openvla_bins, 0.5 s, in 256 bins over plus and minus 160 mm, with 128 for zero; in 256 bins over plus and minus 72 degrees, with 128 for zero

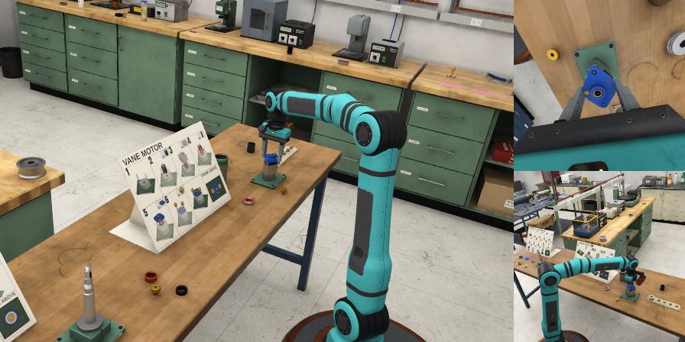R 58 -57 1992, -11 89 43, -89 -28 35, 55. Camera 924, 11 -89 -44

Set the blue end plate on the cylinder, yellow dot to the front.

127 135 131 128 128 128 104
